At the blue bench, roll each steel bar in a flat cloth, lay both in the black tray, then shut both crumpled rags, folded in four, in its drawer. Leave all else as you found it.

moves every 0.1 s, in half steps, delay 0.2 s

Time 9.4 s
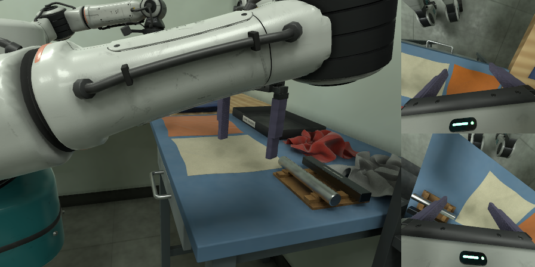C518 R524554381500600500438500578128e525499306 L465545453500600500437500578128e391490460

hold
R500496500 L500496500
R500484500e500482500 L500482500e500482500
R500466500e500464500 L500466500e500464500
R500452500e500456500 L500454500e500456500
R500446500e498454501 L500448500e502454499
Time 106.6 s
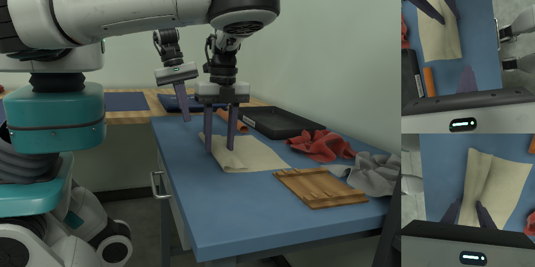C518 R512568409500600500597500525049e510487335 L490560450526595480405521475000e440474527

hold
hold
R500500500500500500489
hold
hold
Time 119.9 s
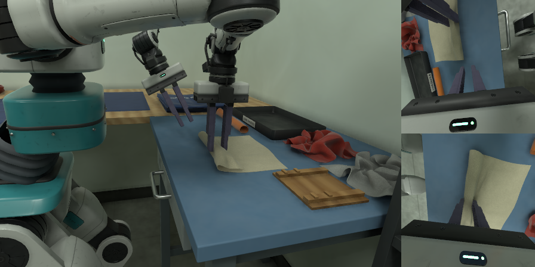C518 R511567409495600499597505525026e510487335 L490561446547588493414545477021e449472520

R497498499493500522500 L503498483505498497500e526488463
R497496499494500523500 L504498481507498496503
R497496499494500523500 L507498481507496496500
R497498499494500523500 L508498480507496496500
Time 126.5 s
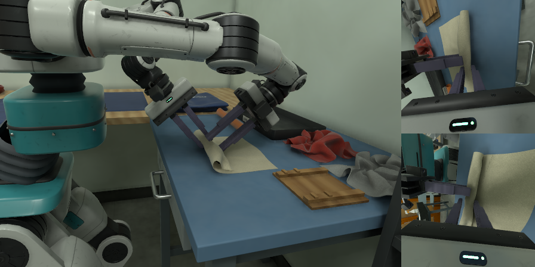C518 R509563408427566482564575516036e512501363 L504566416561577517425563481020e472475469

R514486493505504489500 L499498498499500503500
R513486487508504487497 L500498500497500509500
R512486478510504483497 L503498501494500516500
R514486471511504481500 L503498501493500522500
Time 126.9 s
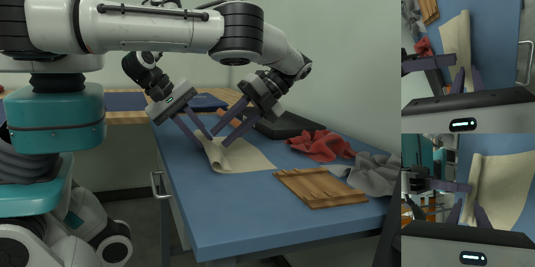C518 R512559407432572487569570518036e512497356 L504566416560579516424562480020e472475471

R514488467512504478500 L504500502493500526500
R514490464513506477497 L504500502491500530500
R513492462513504477500 L503500501491500530500
R511494463512504478500 L503500501492500527500
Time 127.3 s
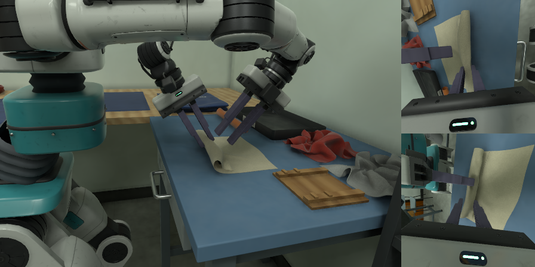C518 R515557400444583496580556521030e511491339 L505566417544589512414546477020e472477479

R508496466512504478500 L503500501493502526500
R505498465512502478495 L503500501494502523500
R503500462510502476500e467486426 L503500501494500523500
R500500461512502475497 L503500501494500523500
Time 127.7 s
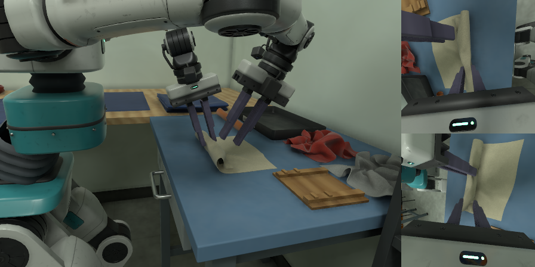C518 R517556392459591505589538523025e506488322 L506566417524597506406525476020e472481483

R499500462512500478500 L503502501495500521500
R497500463510500479500 L503502501495500518500
R497500471508500483500 L501500502497500517500
R498500479505500487500 L500500500496500512500
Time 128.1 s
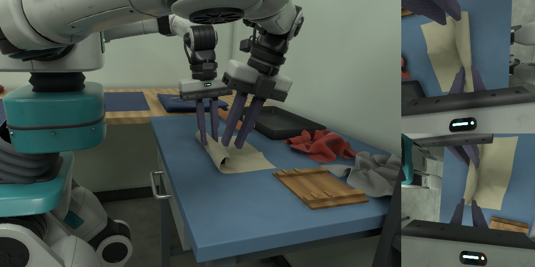C518 R517556384477596514595520525022e497487306 L507566417508600502404508475020e473485483

R499500488503500493500 L500502500497500507500
R499498496502500499497
R500500500500500500497
R500500500500500500497
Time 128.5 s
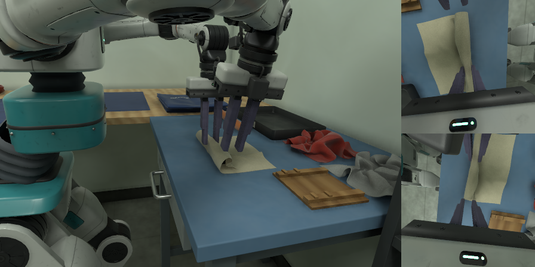C518 R516556380485597517596510525022e493488301 L507566417500600500403500475020e473486483

hold
hold
hold
hold
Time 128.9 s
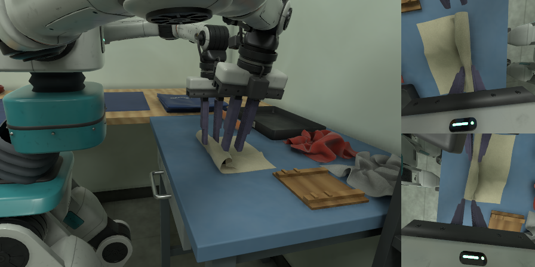C518 R516555380485597518596510525019e493488301 L507566417500600500403500475020e473486483

R498502501 L500502500500500500510
R497502502501500497500 L500502500500500500511
R496502501
R496500501501500494497 L500500500500500500503
R496500501501500494500
R495502503501500494500 L500496500
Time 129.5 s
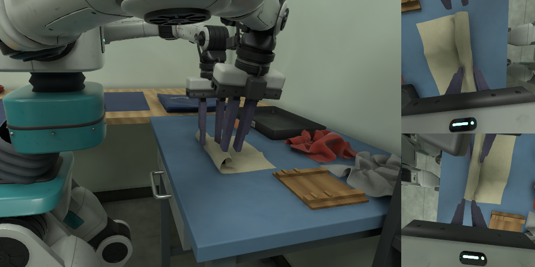C518 R516556380487597518596509525019e492488300 L507566417500600500403500475034e473486483

R493502504503500493496 L499488503
R492504503503500493500 L499480506497500499500
R492504506503500493500 L497476507493500497500
R491506508501500494500 L494478509492500498497
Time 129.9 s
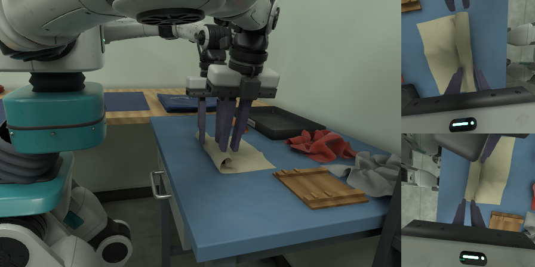C518 R514556381492598519597503526015e491488299 L507564417500600500403500475034e473485484

R488506515 L492486513490500499500
R487506523 L490496514489500498500
R487506531 L485500517488500496500
R484508537 L483500518488500496486
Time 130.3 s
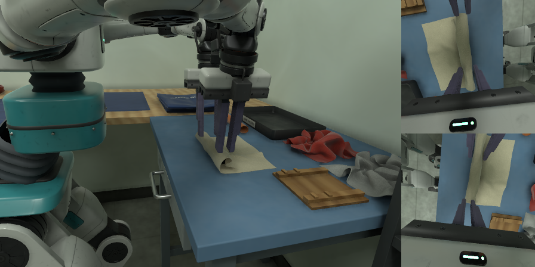C518 R512557384495598520597500526015e492488300 L505560420502600493403500475033e470485492

R484508540 L483500518487500499500
R485508539e522488533 L483500518489500498497
R490510531e518494527 L488500515492500498500
R495508521e511500517 L492500510494500499500
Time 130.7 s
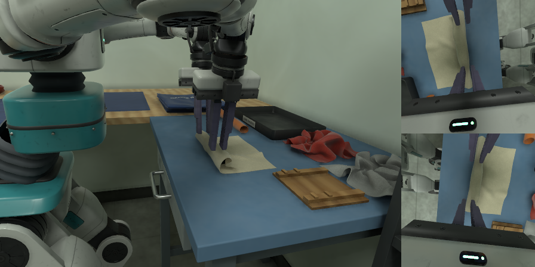C518 R509559392495598520597500526015e497487306 L502560424504599484403500475014e466486503

R497512509e506500508 L496506505
R499514503e502502503 L498510501
R500512500 L500514500
R499510498 L500514500
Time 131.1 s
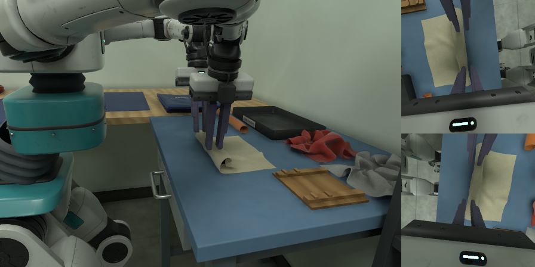C518 R508561396495598520597500526015e499487309 L500561425505598480403500475014e464487506

R499506498
hold
hold
R506502501 L503502501
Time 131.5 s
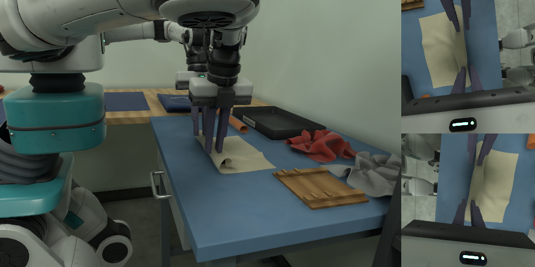C518 R508563395495598520597500526015e499488308 L500563426505598480403500475014e464488506

R509500503 L506502501
R512500504 L509502503
R514502503 L512502504
R515502504 L514502503
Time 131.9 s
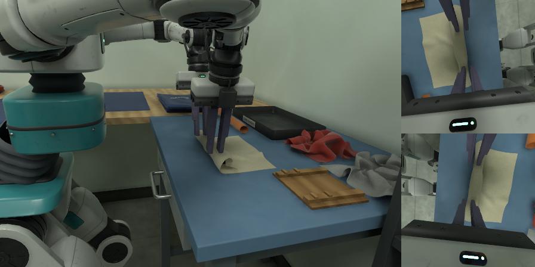C518 R509563396495598520597500526015e499488309 L501563426505598480403500475014e464488506

R515500504 L515502504
R518502505 L515502504
R518502505 L517502503
R518500505 L517502503
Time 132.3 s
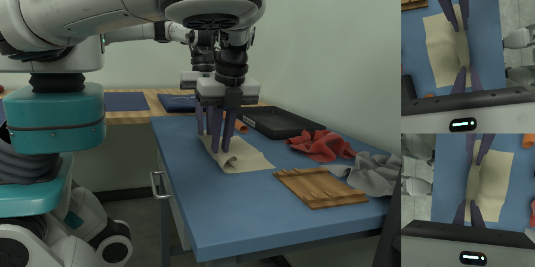C518 R512563397495598520597500526015e500488310 L504563427505598480403500475014e465489505

R518502505500500500497 L515502504
R518502505 L513502505
R514502503 L512502504
R511502502500500500509 L511502502
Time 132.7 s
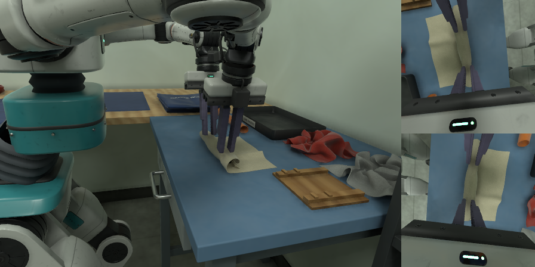C518 R516563398494598520597500526015e501488312 L507563427505598480403500475014e465489505

R508500502 L508502502
hold
R503502501
R501502502
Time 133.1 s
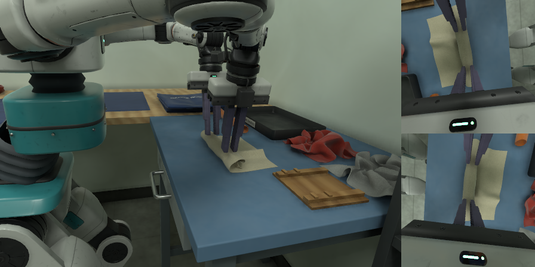C518 R518563398494598520597501526014e501488313 L509563428505598480403500475014e465490504

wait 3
R504502502 L506502501
R507502503 L509502503
R509502503 L511502502
R511502502 L511502502
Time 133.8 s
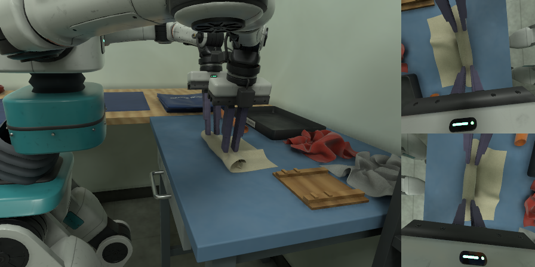C518 R518563398494598520597500526014e502488313 L510563428505598480403500475014e466490504

R512502504 L514502503
R512502504 L515502504
R514502503 L515502504
R514502503 L514504503
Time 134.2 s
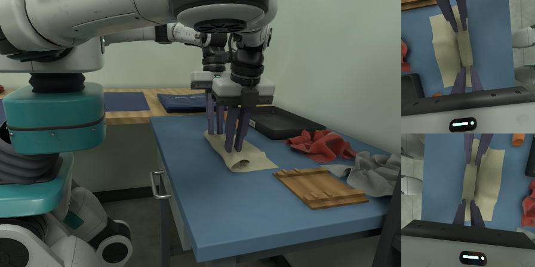C518 R520563399494598520597501526014e502489314 L512563429505598480403500475014e466490503

R514502503 L514504503
R514502503 L515502504
R512502504 L515504504
R512502504 L512504504
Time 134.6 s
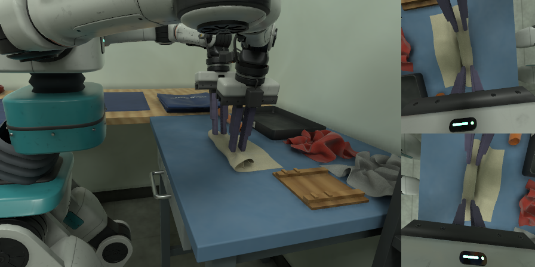C518 R523563399494598520597501526014e503489316 L515563429505598480403500475014e467491502

R509502503 L509502503
R507502503 L508504502
hold
R503502501
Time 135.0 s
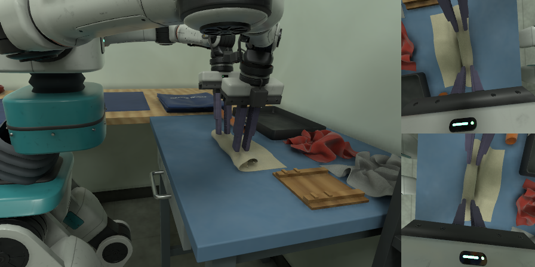C518 R525563400494598520597501526014e504489317 L517563430505598480403500475014e467491502

hold
hold
R500496500502500499497 L500498500500500500497
R499492498502500499505 L500492500500500500496
R499490498 L499490498500500500496
